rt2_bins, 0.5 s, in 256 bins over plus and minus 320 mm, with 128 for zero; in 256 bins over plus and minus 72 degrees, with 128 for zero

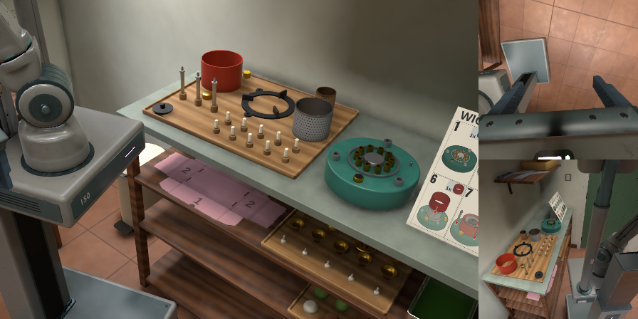R 214 -353 300, 0 0 -100, 0 -100 0, 110. Base. Camera 739 -730 786, -24 77 -59, 94 33 4

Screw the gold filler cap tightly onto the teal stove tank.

0 128 128 128 128 128 128 0 149 128 124
